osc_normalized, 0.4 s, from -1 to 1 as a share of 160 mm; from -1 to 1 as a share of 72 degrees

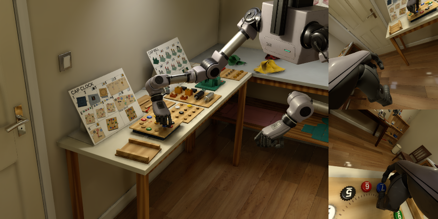R 569 -262 53, -1 0 -100, 9 100 0, 14, tips 15 26 109, 22 64 110, 5 45 63, -12 43 56, -28 40 51. L 420 330 173, 0 0 -100, -87 50 0, 28, tips 16 -17 109, 24 -76 110, 5 -43 74, -11 -40 65, -27 -38 59. Base. Camera 1546 1363 1037, -47 -78 -42, -86 51 0

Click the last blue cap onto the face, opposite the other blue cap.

[0.023, 0.017, -0.033, 0.000, 0.000, 0.006, 1.00, -0.002, -0.012, 0.004, 0.000, 0.006, 0.007, 0.000, 0.000, 0.000, -0.001, -0.001, -0.006, 0.000, 0.000, 0.000, 0.000, 0.000, 0.000, 0.000, 0.000, 0.000, 0.43, 0.000, 0.000, 0.000, 0.000, 0.000, 0.000, 0.000, 0.000, 0.000, 0.000, 0.000, 0.000, 0.000, 0.000, 0.000, 0.000, 0.000, 0.000]
